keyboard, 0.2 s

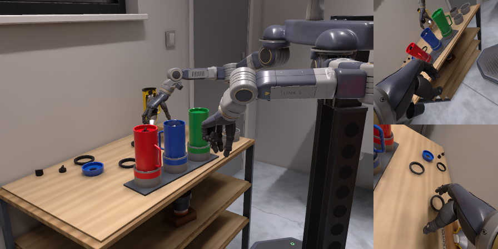R -141 483 1516, 6 100 -2, -89 4 -46, 96, tips 15 -12 123, 24 106 124, 6 107 125, -10 40 66, -22 40 59. L 97 372 895, 1 100 -1, 46 -2 -89, 24, tips 15 -27 124, 24 -66 125, 6 -66 125, -10 -40 66, -21 -39 59. Base. Camera 615, 0 31 95, 100 1 0

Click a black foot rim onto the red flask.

R> a38 f27 w7 e2 j1
